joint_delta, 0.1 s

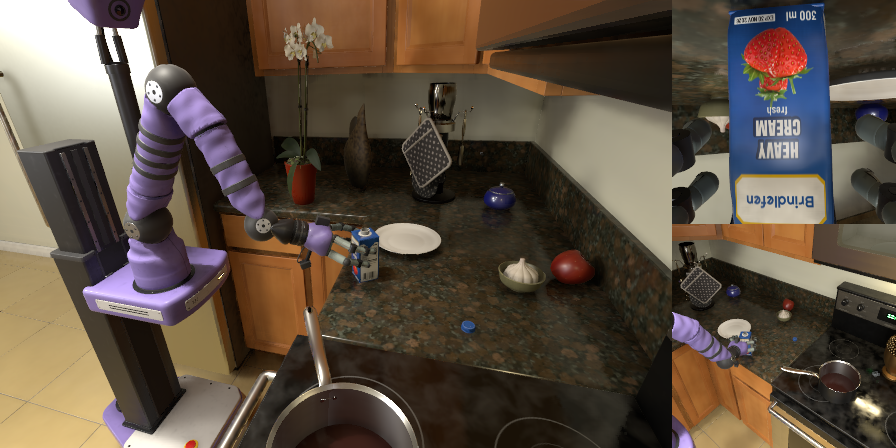R joints 4 23 -1 132 -44 -48 -70, 618 77 80, 81 44 -38, -48 88 0, 85, tips 18 -50 146, 18 50 147, -18 50 147, -18 -50 147. Torso joints 500. Camera 776 -655 499, -26 87 -43, 96 27 -3

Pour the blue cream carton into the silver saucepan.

R497510500497509496492501t500500500i500500500m500500500r500500500
